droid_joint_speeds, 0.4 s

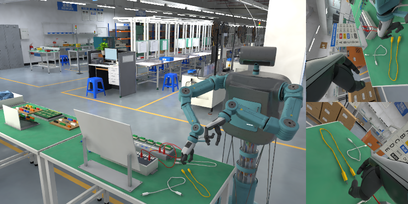R joints 80 25 -119 89 30 -51 98, 522 -127 42, 0 0 -100, 100 2 0, 11, tips 17 29 107, 18 65 108, 6 43 74. L joints 68 21 -68 104 24 -85 14, 550 65 263, 41 40 -82, -71 71 0, 15, tips 15 -26 124, 16 -68 125, 7 -44 74. Torso joints 383. Base. Camera 1548 744 832, -62 -73 -28, -76 65 1

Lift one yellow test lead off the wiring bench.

[-0.01, -0.01, -0.01, -0.02, 0.00, 0.02, -0.03, 0.89, 0.000, 0.000, 0.000, 0.000, 0.000, 0.000, 0.000, 0.000, 0.000, 0.00, 0.00, 0.00, 0.00, 0.00, 0.00, 0.00, 0.85, 0.000, 0.000, 0.000, 0.000, 0.000, 0.000, 0.000, 0.000, 0.000, 0.000, 0.000, 0.000, 0.000]
